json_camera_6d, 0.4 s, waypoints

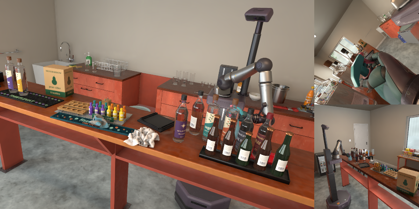R 471 67 1390, -88 10 -47, -47 -35 81, 55, tips 15 14 124, 21 84 125, 4 85 125, -13 87 122, -27 85 109. Base. Camera 674, 9 -93 -35
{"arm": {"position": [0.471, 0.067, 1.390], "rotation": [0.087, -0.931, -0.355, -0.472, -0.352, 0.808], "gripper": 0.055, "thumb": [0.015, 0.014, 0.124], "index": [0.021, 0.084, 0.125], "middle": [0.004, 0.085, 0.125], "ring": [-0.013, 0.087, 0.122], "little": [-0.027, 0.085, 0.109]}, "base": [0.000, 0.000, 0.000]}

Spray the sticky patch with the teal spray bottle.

{"arm": {"position": [0.471, 0.067, 1.390], "rotation": [0.087, -0.931, -0.355, -0.472, -0.352, 0.808], "gripper": 0.051, "thumb": [0.015, 0.015, 0.124], "index": [0.020, 0.079, 0.125], "middle": [0.004, 0.078, 0.125], "ring": [-0.013, 0.075, 0.122], "little": [-0.027, 0.077, 0.109]}, "base": [0.000, 0.000, 0.000]}
